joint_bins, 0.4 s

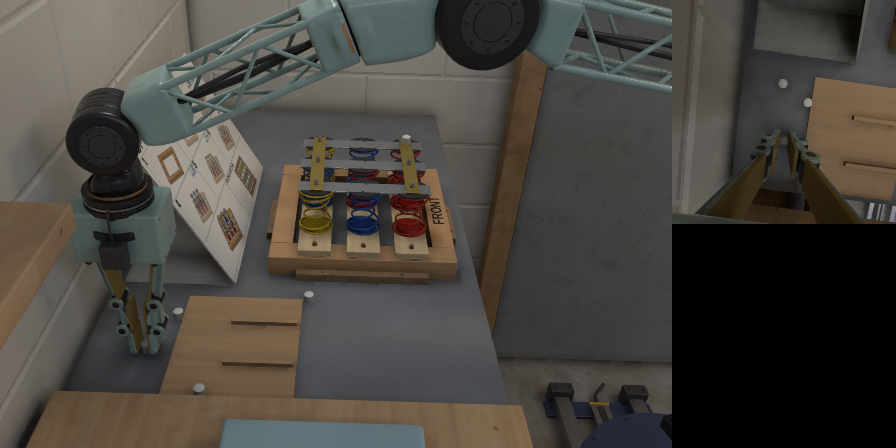R joints 8 72 41 0 67 100, 1103 -145 878, 0 0 -100, -96 30 0, 15. Torso joints 171. Base. Camera 1049 647 1575, -24 -80 -55, -96 28 2

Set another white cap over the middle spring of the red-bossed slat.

129 117 136 128 130 127 0 128 128 128 128
